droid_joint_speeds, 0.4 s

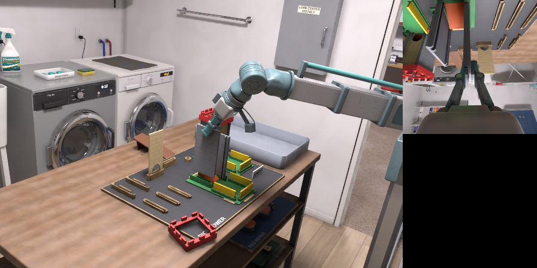R joints 46 99 124 129 -22 -75 -135, 539 -631 201, 1 -54 -84, 100 1 0, 4. Torso joints 643. Base. Camera 1447 -46 609, -77 -52 -36, -59 80 10

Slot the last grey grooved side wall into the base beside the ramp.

[0.00, -0.07, -0.004, -0.004, -0.01, 0.06, 0.02, 1.00, 0.000, 0.000, 0.000, 0.000]
